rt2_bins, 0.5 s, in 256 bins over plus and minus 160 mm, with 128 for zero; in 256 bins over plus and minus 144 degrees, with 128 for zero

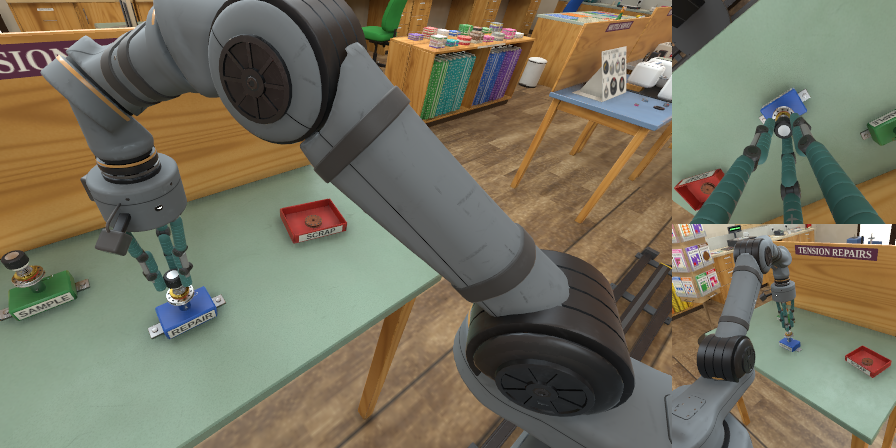R 618 274 976, 0 0 -100, -18 98 0, 29. Base. Camera 200 292 1400, 58 -49 -65, -59 -80 7

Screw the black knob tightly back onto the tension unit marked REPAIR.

0 128 128 128 128 128 82 218 128 128 128
